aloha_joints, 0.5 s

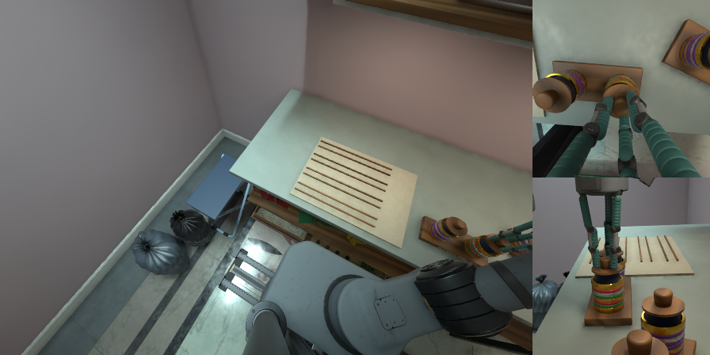R joints 48 -7 40 88 -16 61 75, 478 -392 132, 0 0 -100, 73 -68 0, 27. Torso joints 771. Base. Camera -3 200 787, 43 24 -87, 49 -87 0
[0.837, -0.117, 0.706, 1.531, -0.288, 1.061, 1.314, 0.21, 0.771, 0.000, 0.000, 0.000]

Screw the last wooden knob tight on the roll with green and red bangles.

[0.800, -0.069, 0.702, 1.539, -0.284, 1.057, 1.891, 0.16, 0.771, 0.000, 0.000, 0.000]
